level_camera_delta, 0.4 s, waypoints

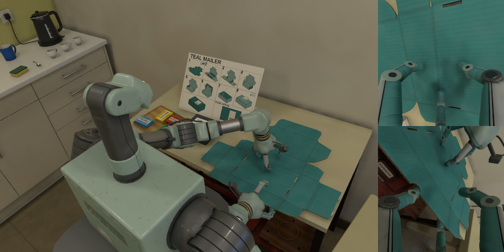R 171 909 674, 53 49 69, 84 -44 -33, 81, tips 0 -49 147, 41 24 146, -42 24 146. L 236 926 871, 23 97 6, -21 11 -97, 79, tips 0 46 146, 41 -24 147, -42 -25 146. Base. Camera 951, -7 63 77, 99 11 0

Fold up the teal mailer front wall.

R531464540506501496499t500500499i500500500m501500500 L499508501501500500502t500503500i500500500m500501500 B500500500
